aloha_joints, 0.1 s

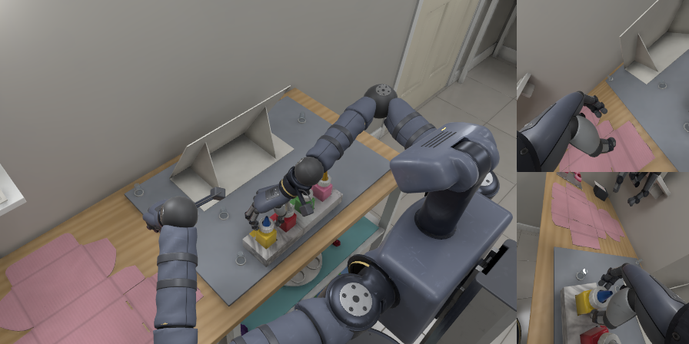R joints 97 15 -98 114 63 -59 57, 421 104 992, 0 -1 -100, 61 79 -1, 47, tips 15 16 125, 24 77 126, 6 77 125, -10 40 64, -22 40 56. L joints 102 80 -82 117 81 -75 33, 493 348 1113, 1 0 -100, -100 10 -1, 48, tips 15 -15 125, 24 -78 126, 6 -78 125, -10 -41 66, -21 -39 59. Torso joints 696. Base. Camera -85 600 1985, 50 -45 -74, -67 -74 1
[1.784, 1.388, -1.438, 2.039, 1.414, -1.305, 0.580, 0.50, 0.015, -0.015, 0.125, 0.024, -0.078, 0.126, 0.006, -0.078, 0.125, -0.010, -0.041, 0.066, -0.021, -0.039, 0.059, 1.693, 0.263, -1.714, 1.991, 1.100, -1.022, 0.990, 0.48, 0.015, 0.016, 0.125, 0.024, 0.077, 0.126, 0.006, 0.077, 0.125, -0.010, 0.040, 0.064, -0.022, 0.040, 0.056, 0.696, 0.000, 0.000, 0.000]

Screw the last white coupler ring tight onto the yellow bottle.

[1.785, 1.387, -1.438, 2.038, 1.414, -1.306, 0.580, 0.49, 0.015, -0.015, 0.125, 0.024, -0.078, 0.126, 0.006, -0.079, 0.126, -0.010, -0.041, 0.066, -0.021, -0.039, 0.059, 1.704, 0.304, -1.735, 1.916, 1.361, -0.824, 0.483, 0.48, 0.015, 0.016, 0.125, 0.024, 0.077, 0.126, 0.006, 0.077, 0.125, -0.010, 0.040, 0.066, -0.021, 0.040, 0.058, 0.696, 0.000, 0.000, 0.000]
